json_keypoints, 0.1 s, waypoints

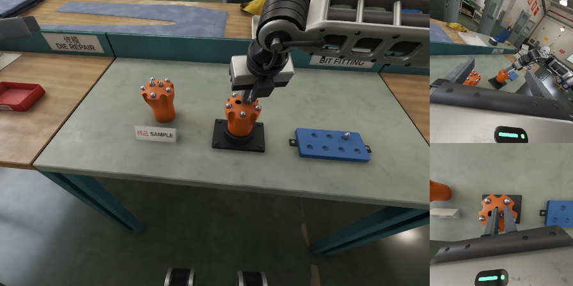R 492 -65 146, 38 6 -92, 17 -99 0, 13. L 412 294 329, 56 -82 -7, -78 -56 27, 110. Base. Camera 116 3 449, 61 2 -79, 4 -100 0
{"right": {"points": [446.3, -72.3, 257.0, 489.5, -48.8, 146.3, 494.9, -80.9, 146.4]}, "left": {"points": [344.0, 392.2, 337.6, 360.8, 257.1, 346.6, 462.6, 330.0, 311.7]}, "base": [0.0, 0.0, 0.000]}

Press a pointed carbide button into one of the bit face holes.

{"right": {"points": [445.0, -72.3, 262.5, 488.7, -45.4, 152.3, 495.3, -84.3, 152.5]}, "left": {"points": [343.1, 392.2, 337.8, 359.9, 257.1, 346.8, 461.8, 330.0, 312.0]}, "base": [0.2, 0.0, 0.000]}
